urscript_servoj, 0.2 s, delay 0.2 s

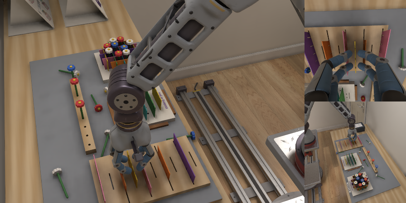R joints 17 31 113 0 37 -17, 753 -151 83, 0 0 -100, 100 -1 0, 11, tips 18 -14 147, 18 13 147, -18 14 147, -18 -14 147. Torso joints 438. Base. Camera 862 333 777, -23 -68 -70, -95 32 0
servoj([0.3016, 0.5335, 1.9677, -0.0022, 0.6423, -0.2948])
rq_move(232)
set_thumb([0.018, -0.014, 0.147])
set_index([0.018, 0.013, 0.147])
set_middle([-0.018, 0.014, 0.147])
set_ring([-0.018, -0.014, 0.147])
set_torso([0.438])
set_base([0.000, 0.000, 0.0000])

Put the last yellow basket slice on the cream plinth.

servoj([0.3016, 0.5509, 1.9711, -0.0023, 0.6202, -0.2947])
rq_move(255)
set_thumb([0.018, -0.004, 0.147])
set_index([0.018, 0.004, 0.147])
set_middle([-0.018, 0.006, 0.147])
set_ring([-0.018, -0.004, 0.147])
set_base([0.000, 0.000, -0.0001])
